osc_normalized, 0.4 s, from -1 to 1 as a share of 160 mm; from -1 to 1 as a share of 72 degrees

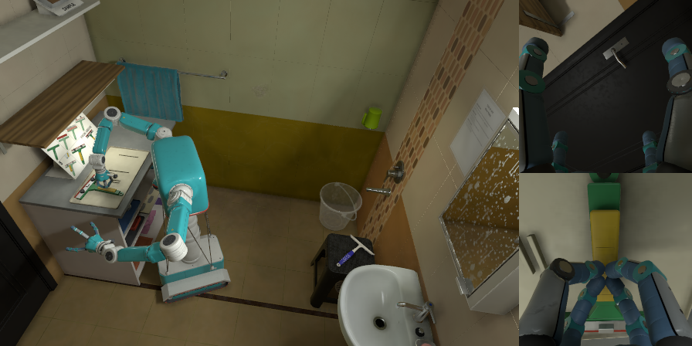R 429 -198 52, 0 1 -100, 98 21 1, 6, tips 0 -11 121, 9 0 121, 0 9 121, -9 0 121. L 514 299 229, 69 -73 -4, -14 -7 -99, 126, tips 0 73 123, 73 0 123, 0 -73 123, -73 0 123. Base. Camera 133 1413 1541, -30 -67 -68, -94 34 7

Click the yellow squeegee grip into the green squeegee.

[0.000, 0.001, -0.062, 0.000, 0.000, 0.000, 0.79, 0.000, -0.012, 0.010, 0.023, 0.000, 0.010, 0.000, 0.032, 0.009, -0.018, 0.000, 0.010, 0.000, 0.000, 0.000, 0.000, 0.000, 0.000, -1.00, 0.000, 0.000, 0.000, 0.000, 0.000, 0.000, 0.000, 0.000, 0.000, 0.000, 0.000, 0.000, 0.000, 0.000, 0.000]
